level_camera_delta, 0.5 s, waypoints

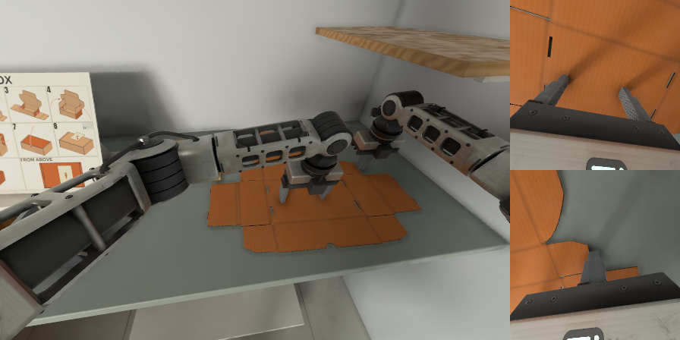R 327 379 478, -1 98 21, 100 -1 9, 0. L 123 377 349, -3 98 21, 99 0 13, 94. Base. Head 6 40. Camera 393, 0 64 77, 100 0 0

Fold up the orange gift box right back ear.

R485475500496499530500 L499512500499500500501 B500500500 E498500
